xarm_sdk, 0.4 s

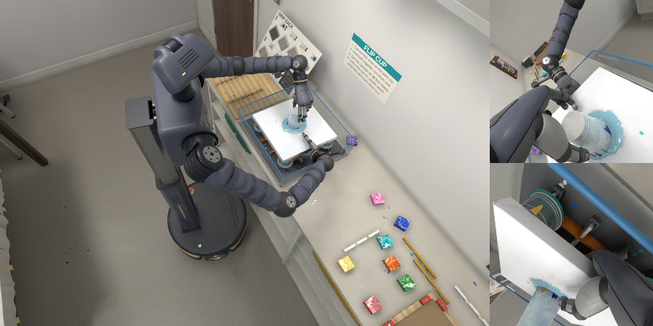R 555 4 99, -17 98 7, 7 8 -99, 33, tips 15 23 124, 21 71 125, 4 69 125, -13 70 121, -28 72 109. L 539 88 194, -1 -9 -100, 1 100 -9, 78, tips 15 0 124, 24 -93 126, 7 -93 126, -10 -40 66, -21 -39 60. Base. Camera 88 -720 1274, 12 48 -87, 97 -24 0
right.set_servo_cartesian([554.8, 3.6, 99.1, -86.1, -4.9, 9.4])
right.set_gripper_position(289)
right.move_thumb(15.4, 22.8, 124.4)
right.move_index(21.2, 71.3, 124.7)
right.move_middle(4.0, 69.4, 125.2)
right.move_ring(-12.6, 69.5, 121.4)
right.move_little(-28.1, 72.0, 109.3)
left.set_servo_cartesian([538.9, 87.6, 194.2, -175.1, -0.6, 179.5])
left.set_gripper_position(690)
left.move_thumb(14.5, 0.0, 124.3)
left.move_index(23.6, -92.9, 125.6)
left.move_middle(6.7, -92.9, 125.7)
left.move_ring(-9.8, -40.3, 66.1)
left.move_little(-21.0, -39.1, 59.9)
base.move(0.0, 0.0, 0.0)

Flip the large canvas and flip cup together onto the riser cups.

right.set_servo_cartesian([559.4, -10.9, 89.3, -95.2, -4.8, 9.5])
right.set_gripper_position(354)
right.move_thumb(15.3, 18.3, 124.3)
right.move_index(21.2, 75.3, 125.4)
right.move_middle(3.9, 75.2, 125.4)
right.move_ring(-12.5, 76.0, 121.3)
right.move_little(-27.7, 77.8, 109.2)
left.set_servo_cartesian([539.1, 87.9, 211.0, -175.1, -0.6, 179.5])
left.set_gripper_position(691)
left.move_thumb(14.6, 0.0, 124.3)
left.move_index(23.6, -93.1, 125.6)
left.move_middle(6.8, -93.1, 125.7)
left.move_ring(-9.9, -40.3, 66.0)
left.move_little(-21.1, -39.1, 59.4)
base.move(0.3, 0.0, 0.0)
